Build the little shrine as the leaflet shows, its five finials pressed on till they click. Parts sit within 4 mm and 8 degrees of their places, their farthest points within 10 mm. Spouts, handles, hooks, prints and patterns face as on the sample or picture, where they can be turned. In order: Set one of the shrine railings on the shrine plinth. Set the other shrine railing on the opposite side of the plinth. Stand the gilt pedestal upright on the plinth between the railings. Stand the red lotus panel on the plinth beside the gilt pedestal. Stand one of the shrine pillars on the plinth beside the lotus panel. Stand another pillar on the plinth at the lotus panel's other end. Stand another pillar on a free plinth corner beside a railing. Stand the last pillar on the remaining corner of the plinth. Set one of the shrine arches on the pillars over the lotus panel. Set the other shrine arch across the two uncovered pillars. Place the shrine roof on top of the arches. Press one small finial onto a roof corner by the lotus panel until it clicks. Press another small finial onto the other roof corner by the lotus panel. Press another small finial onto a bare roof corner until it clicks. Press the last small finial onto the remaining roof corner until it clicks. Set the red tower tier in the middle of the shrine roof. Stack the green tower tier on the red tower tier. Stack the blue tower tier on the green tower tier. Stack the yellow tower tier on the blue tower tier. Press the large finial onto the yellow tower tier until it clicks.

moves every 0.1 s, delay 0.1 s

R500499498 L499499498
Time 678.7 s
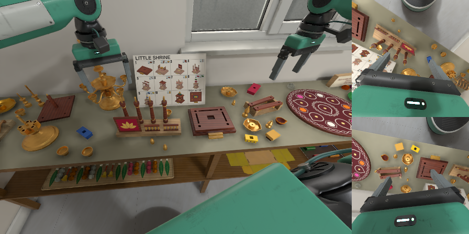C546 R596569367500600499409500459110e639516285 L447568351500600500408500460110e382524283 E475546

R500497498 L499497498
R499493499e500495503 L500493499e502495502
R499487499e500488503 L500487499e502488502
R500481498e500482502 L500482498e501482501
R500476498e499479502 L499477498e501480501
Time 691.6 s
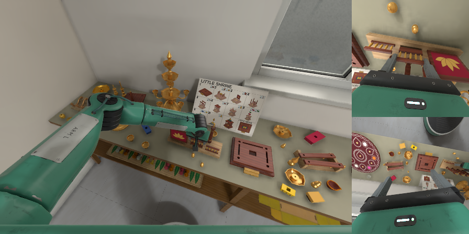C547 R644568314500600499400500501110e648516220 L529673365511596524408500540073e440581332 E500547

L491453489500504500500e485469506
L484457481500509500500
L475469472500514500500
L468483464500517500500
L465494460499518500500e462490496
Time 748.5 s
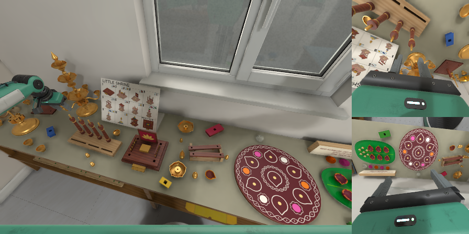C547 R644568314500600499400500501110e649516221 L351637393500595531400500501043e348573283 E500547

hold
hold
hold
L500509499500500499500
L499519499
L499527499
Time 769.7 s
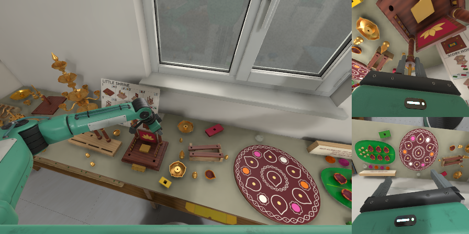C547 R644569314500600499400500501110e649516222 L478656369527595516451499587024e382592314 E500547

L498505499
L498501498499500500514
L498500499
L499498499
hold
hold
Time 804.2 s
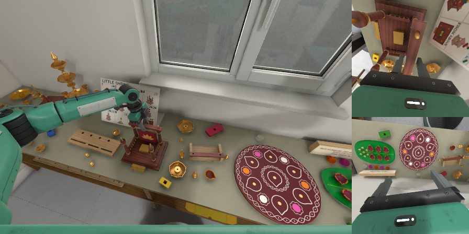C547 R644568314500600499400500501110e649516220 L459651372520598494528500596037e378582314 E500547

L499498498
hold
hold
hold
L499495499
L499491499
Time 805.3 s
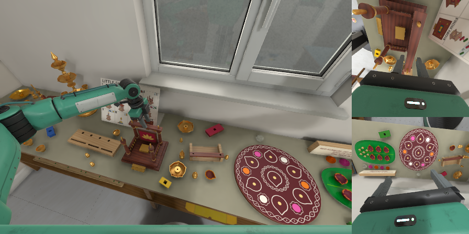C547 R644568314500600499400500501110e649516220 L464643371520598494527500596034e379579316 E500547

L547504486500496500500e526503515
L549510485500496500500
L549511485500496500500
L549512484500496499500
L548511484501496499500
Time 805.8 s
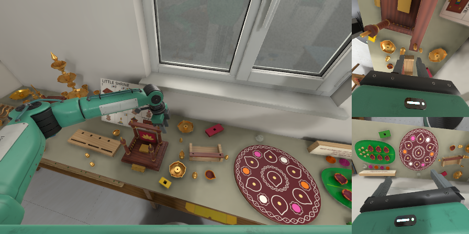C547 R644569314500600499400500501110e649516220 L489646363520598496520500598034e393582323 E500547

L548511484501496500500
L548511485500496500500e541508511
L549511485500496500500
L549511485500496500500
L548512485500496499500
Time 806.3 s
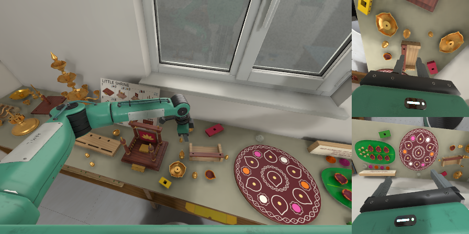C547 R644568314500600499400500501110e649516220 L516653355520598497512500599034e414588328 E500547

L547514486501496499500
L544520486501497500500
L538526487500497500500e541513496
L525526491
L512523495501499499500
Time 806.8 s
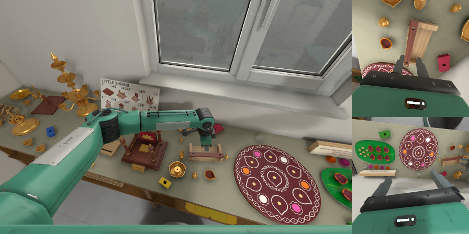C547 R644568314500600499400500501110e648516220 L539664348520598499506500600034e436595328 E500547

L502513498
hold
L499499499
hold
hold
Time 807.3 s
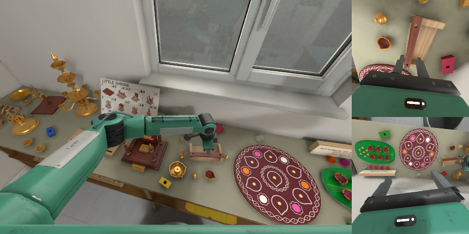C547 R644568314500600499400500501110e649516220 L541669347521598499505499600034e440598327 E500547

hold
L499508499
L499519499
L499527498499500500500
L499529498
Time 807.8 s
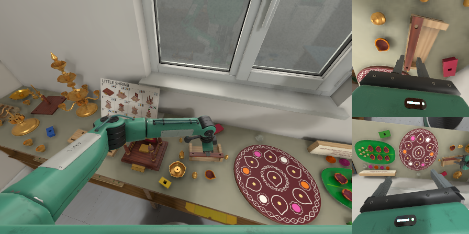C547 R644568314500600499400500501110e648516220 L542675347521598499505500600034e441600325 E500547

L499523499
L499513499
L499505499
hold
hold
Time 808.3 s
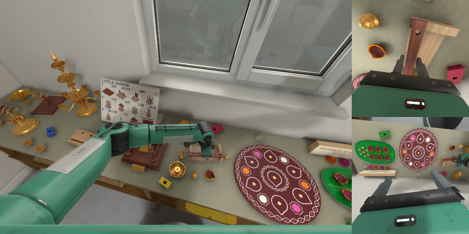C547 R644568314500600499400500501110e648516220 L542684347521598498505500600034e443606323 E500547

L500498499500501500466
hold
hold
hold
hold
hold
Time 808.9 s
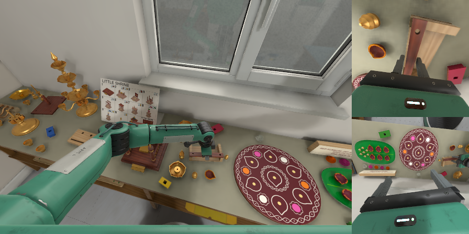C547 R644568314500600499400500501110e648516220 L542684347520598498506501600034e443606323 E500547

hold
hold
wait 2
R492506502500495500500 L499494499
R485513505500490500500 L499488499
R479520508500485500500 L499481500e497489505
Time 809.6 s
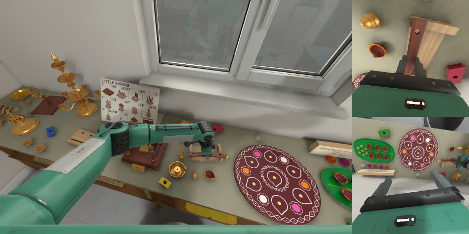C547 R642570315500600499400500496110e649516221 L542682347521598498506500600023e443605323 E500547

R475524510500482500500 L498475500e496486507
R473526510500481500500 L495465500e492483509
R473526510501481500500 L489458500e485480510
R472526510501481500500 L476457500500501500500
R472526510500481500500 L464461501500503500500
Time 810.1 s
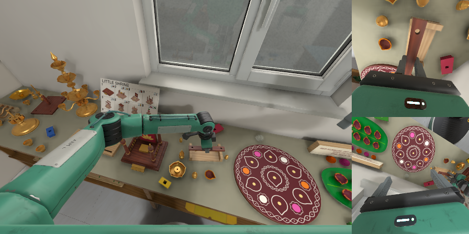C547 R629584321500600499407500463110e653524230 L538665347521598499506500600023e438597327 E500547

R472526511500481500500 L454471502500504500500
R472525511501481500500 L448480502499504500500
R473526511501481500500 L445485502499504500500e450488495
R473526510500481501500 L445487502500504500500e451486493
R473526510500481501500 L445487502500504500500
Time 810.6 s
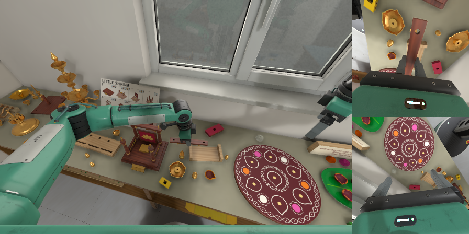C547 R615599327501600499426500433110e653526243 L512653349521598497513500599023e413590328 E500547

R473526511501482500500 L445487502499504500500
R473525511501481500500 L444487502500503500500
R473525510501481501500 L444487502500503500500
R473526510501481501500 L445487502500504500500
R474525510501482500500 L446486503500504500500e462484480
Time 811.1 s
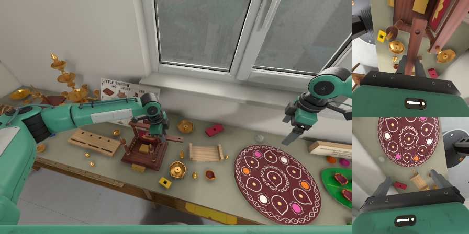C547 R601614333500600500454500411110e648520260 L483646351521598496520500598023e387583319 E500547

R479520508500485500500 L445486503500504501500
R485513506500490500500 L447487502499504501500
R492506502501495500500 L457489501499503500500
L469492500500502500500
L484496499
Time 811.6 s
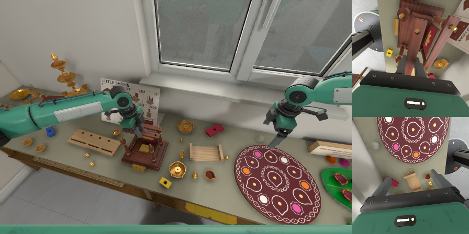C547 R593622337500600500473500404110e643519274 L457640353520598494526500596023e368577307 E500547

R501499499
L500499500
hold
hold
hold
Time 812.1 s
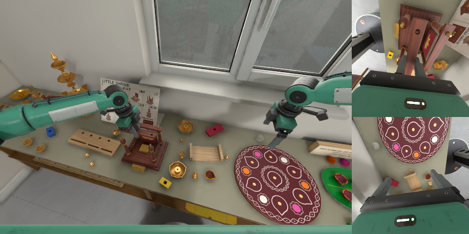C547 R593622337500600500473500404110e642519274 L454639353520598494527501596023e365576305 E500547

R499498498
R500498497
R500498498
hold
hold
L497500486
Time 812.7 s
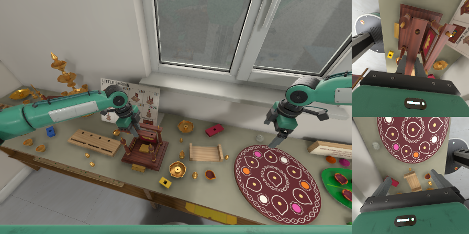C547 R593621337500600500473501404110e643519273 L454639353520598494527500596023e365576305 E500547

L494502475500501501500
L495505478
L497508488
L498509495
L499508498
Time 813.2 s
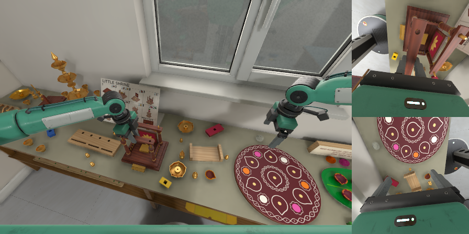C547 R593621337500600500473501404110e643519274 L453642346519598494528501596023e362577302 E500547

L500506499
L500505499
hold
hold
hold
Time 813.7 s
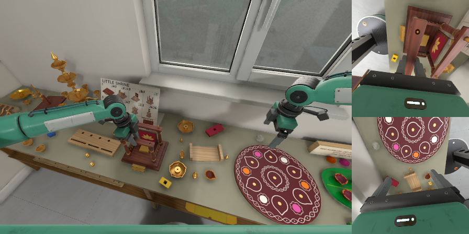C547 R593621337500600500473500404110e643519274 L452645345519598494528501596023e362578301 E500547

L500505499
L500511499
L499512499e502501502
L499509499e502501502
L500507499
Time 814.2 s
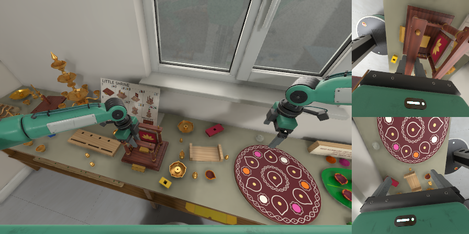C547 R593621337500600500473500404110e643519274 L452649345519598494528501596023e363579301 E500547

L500506499
L499503499
hold
hold
R499499499
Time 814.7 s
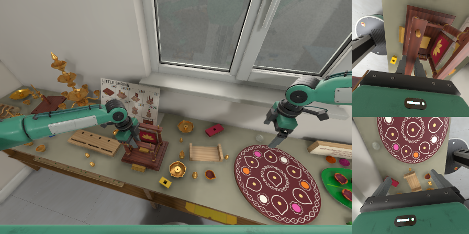C547 R593621337500600500473500404110e642519274 L452651346519598494528501596023e363580302 E500547

hold
L499502499
L500500499500500500514
hold
hold
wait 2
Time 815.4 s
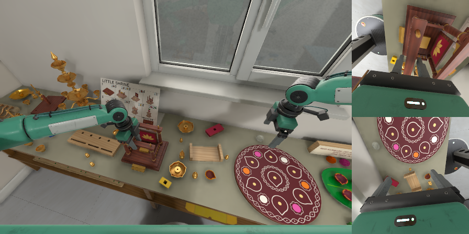C547 R593621337500600500473500404110e643519273 L452651345519598494528501596037e363580301 E500547

hold
hold
Re502506502
R499499499e509519499
R499499499500499501500e513528496
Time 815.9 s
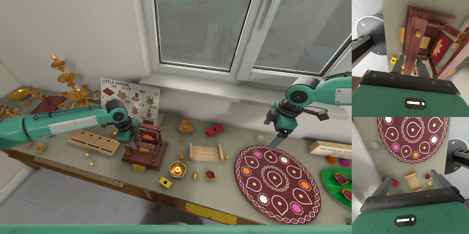C547 R593621337500600500473500404110e643520273 L452651345519598494528501596037e363580301 E500547

Re513532496 L500499499
R499500499e511530497
Re509527497
Re507526498
Re506524498
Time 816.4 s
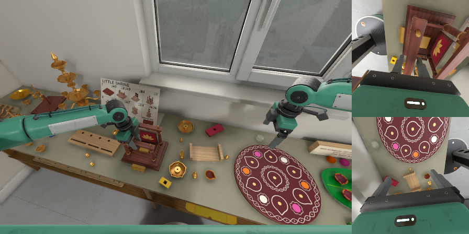C547 R593621337500600500473500404110e650536270 L452651346519598494528501596037e363580301 E500547

Re504522500
R499499498
hold
R499499499500500500500
hold
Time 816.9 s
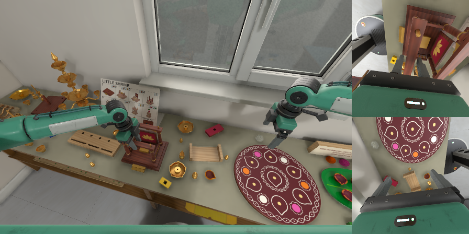C547 R593622337500600500473500404110e652545269 L452651346519598494528501596037e363580301 E500547

hold
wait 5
L499496499
L499491499
L500486499
L497484498500499500497
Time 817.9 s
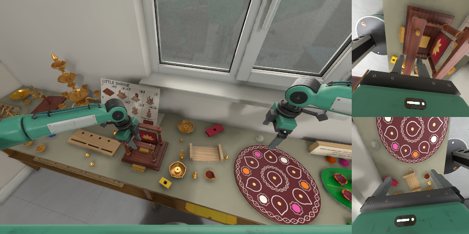C547 R593622337500600500473500404110e652545269 L452649346519598494528501596037e363579301 E500547

L483484492501496502500
L467487486501493503500
L455493481501490504500
L449499481501489504500
L446503486501488505500
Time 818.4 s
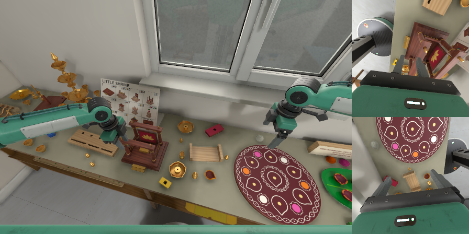C547 R593622337500600500473500404110e652545269 L437643340515599498516500599034e354575292 E500547

L445504494500487505500
L446505504500487505500
L447504513500487505500e492493484
L449504521499488506500e496493494
L453503525499489505500
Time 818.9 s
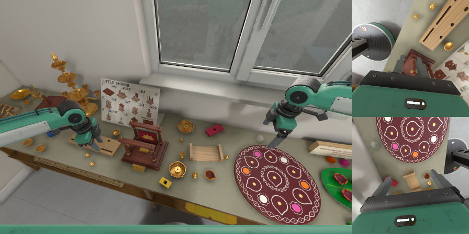C547 R593621337500600500473500404110e652544269 L408645342506600500492500600034e343570275 E500547

L462502521500491504500
L473501514500493503500
L486500506500496502500
L496500501
hold
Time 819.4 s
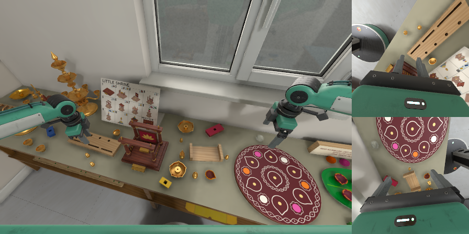C547 R593621337500600500473500404110e653545269 L393647351501600500479500598034e343569274 E500547

hold
hold
hold
L501499499
hold
L501499499
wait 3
B500502499
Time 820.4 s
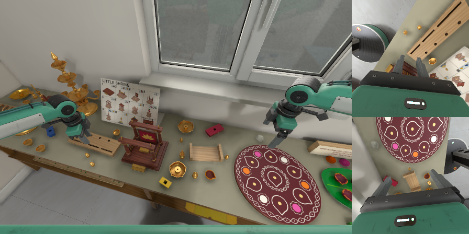C547 R593621337500600500473500404110e652545269 L393647351500600500479500598034e343569274 E500547

B502509498
B504518497
B506528495
B508537493
B509546491
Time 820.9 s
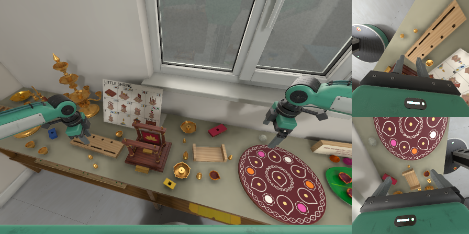C547 R593621337500600500473500404110e653545269 L393646351500600500479500598034e344569274 E500547

B511552490
B512557489
B513562488
B513565487
B514566487
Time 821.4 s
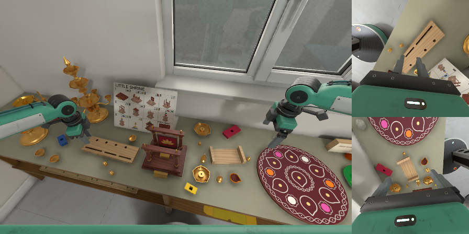C547 R593621337500600500473500404110e655545269 L393647351500600500479500598034e346569273 E500547

B514567487
B514565488
B513562488
B512558489
L502498499 B511553490
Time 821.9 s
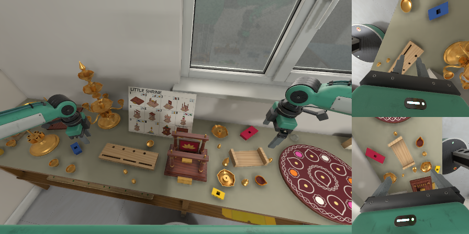C547 R594621337500600500473500404110e656545269 L394647351501600500479500598034e347569273 E500547

B509545491
B508537492
B506529494
B504520496
R502500499 B502510498
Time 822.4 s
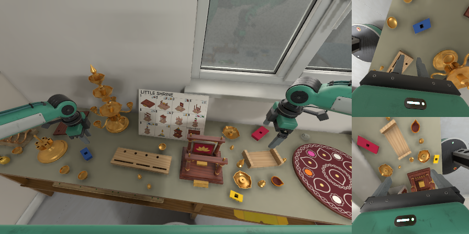C547 R594621337500600500473500404110e654545268 L394647351501600500479500598034e345569274 E500547

B501505499
B501510498
B501520496
B502530494
B503539493
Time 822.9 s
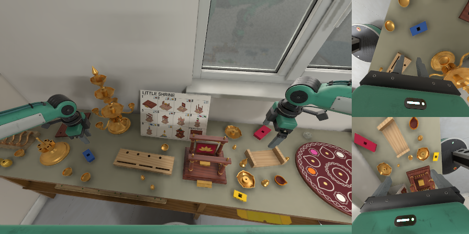C547 R593622337499600500473500404110e652545269 L393646351500600500479500598034e343569274 E500547

B503547491
B503554489
B504560488
B505564488
B505566487
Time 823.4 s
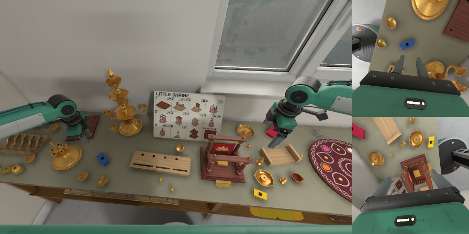C547 R593621337500600500473500404110e655545270 L393646351500600500479500598034e346569274 E500547

B505568486
B505567487
B505565487
B505562488
B504558489
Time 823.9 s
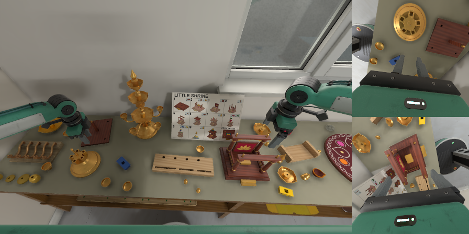C547 R594621337500600500473500404110e656545270 L394647351501600500479500598034e347569274 E500547

B504551490
B503543491
B502535493
B502527495
B501517497
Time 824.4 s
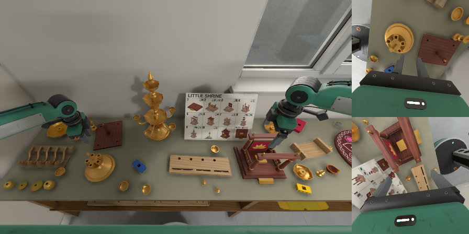C547 R594621337500600500473500404110e655545269 L394647351501600500479500598034e346569274 E500547

hold
hold
hold
hold
hold
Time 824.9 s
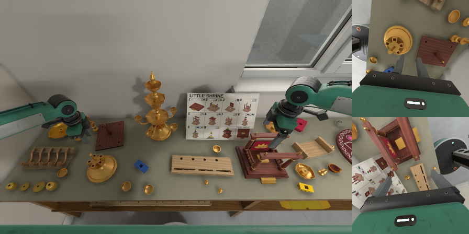C547 R593621337500600500473500404110e652545269 L393646351500600500479500598034e343569275 E500547

hold
L499503510
L500505522
L501509534
L500511540
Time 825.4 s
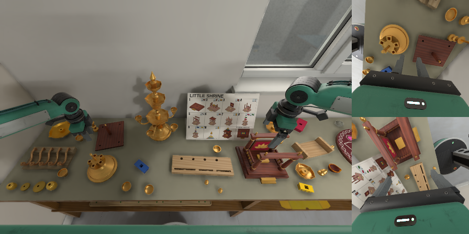C547 R593621337500600500473500404110e652545269 L393649358500600500479500598034e345570279 E500547

L500512543
L500511543
L499511543e527507536
L499511541
L500508534
